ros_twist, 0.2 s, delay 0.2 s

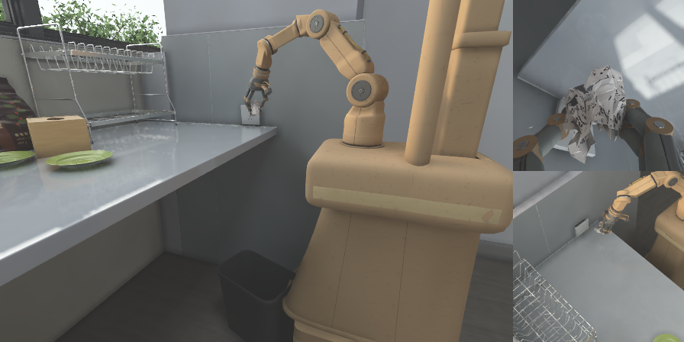R 469 -187 872, 33 -24 -91, 63 78 2, 26, tips 0 -27 123, 10 15 124, -10 11 124. Camera 60 829 957, 35 -89 -30, -93 -36 -1

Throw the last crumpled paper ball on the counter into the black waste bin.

twist: {linear: {x: 0.000, y: 0.000, z: 0.000}, angular: {x: 0.00, y: 0.00, z: 0.00}}
gripper: {position: 0.010}
thumb: {thumb_x: 0.000, thumb_y: 0.005, thumb_z: -0.001}
index: {index_x: 0.000, index_y: 0.000, index_z: 0.000}
middle: {middle_x: 0.000, middle_y: 0.000, middle_z: 0.000}
